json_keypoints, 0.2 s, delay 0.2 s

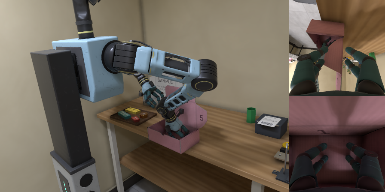R 407 -150 827, 42 1 -91, 0 -100 0, 45, tips 19 -31 131, 19 31 131, -19 31 131, -19 -31 131. L 436 25 968, 0 -67 -74, 100 7 -7, 40, tips 19 28 131, 19 -28 131, -19 -41 131, -19 29 131. Base. Camera -396 -862 1410, 61 73 -31, 74 -66 -10
{"right": {"points": [356.7, -151.2, 935.7, 406.7, -117.8, 826.8, 406.9, -183.2, 826.5], "thumb": [18.7, -30.7, 130.6], "index": [18.6, 30.8, 131.2], "middle": [-18.6, 30.9, 131.0], "ring": [-18.6, -31.1, 131.1]}, "left": {"points": [436.8, 105.8, 1056.5, 466.3, 27.4, 965.4, 406.2, 23.2, 969.6], "thumb": [18.7, 28.2, 130.8], "index": [18.6, -28.4, 131.4], "middle": [-18.6, -40.9, 130.8], "ring": [-18.6, 29.4, 130.8]}, "base": [0.0, 0.0, 0.000]}

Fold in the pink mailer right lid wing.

{"right": {"points": [340.1, -153.1, 973.9, 391.1, -120.3, 865.3, 391.4, -185.8, 865.4], "thumb": [18.7, -31.0, 130.6], "index": [18.6, 31.2, 131.2], "middle": [-18.6, 30.8, 130.8], "ring": [-18.6, -31.4, 131.0]}, "left": {"points": [368.3, 92.9, 1074.7, 400.1, 42.4, 966.3, 343.2, 23.1, 975.6], "thumb": [18.7, 28.4, 130.7], "index": [18.6, -28.2, 131.5], "middle": [-18.6, -28.2, 130.8], "ring": [-18.6, 28.6, 130.8]}}
